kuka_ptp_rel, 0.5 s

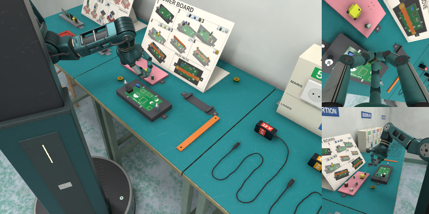R joints 103 9 99 29 -111 40, 47 -413 102, -4 -48 -87, -77 -55 34, 5, tips 0 -12 152, 8 5 152, -10 6 152. Torso joints 828. Base. Camera -781 -198 754, 67 -22 -71, -33 -94 -2

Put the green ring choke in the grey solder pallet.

PTP_REL {A1 5.53, A2 0.74, A3 -2.34, A4 11.45, A5 10.68, A6 41.01}
GRIP(0.0)
SET_middle({middle_x -0.1, middle_y -1.0, middle_z -0.1})
